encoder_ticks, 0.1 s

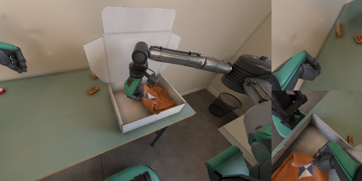R joints 94 55 -84 117 88 -89 -29, 428 -191 56, 0 -55 -83, -1 83 -55, 0, tips 14 39 125, 21 53 126, 3 51 125, -13 47 121, -28 49 109. L joints 89 50 -61 79 78 -72 -6, 656 269 148, -1 7 -100, -87 50 4, 0, tips 15 -41 124, 21 -51 125, 4 -49 125, -13 -50 122, -28 -53 109. Torso joints 179. Base. Head -22 36. Camera 170 -33 422, 61 -30 -73, -37 -93 8
3118,2674,1097,3376,3044,1036,1717,0,14,39,125,21,53,126,3,51,125,-13,47,121,-28,49,109,3064,2613,1354,2942,2933,1225,1981,0,15,-41,124,21,-51,125,4,-49,125,-13,-50,122,-28,-53,109,179,0,0,2048,1797,2459

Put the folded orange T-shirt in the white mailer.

3100,2676,1103,3375,3048,1070,1712,0,20,77,105,19,31,116,5,41,120,-13,47,121,-28,49,109,3064,2613,1354,2942,2933,1225,1981,0,16,-45,123,21,-48,125,4,-49,125,-13,-50,122,-28,-53,109,179,0,0,2048,1797,2459
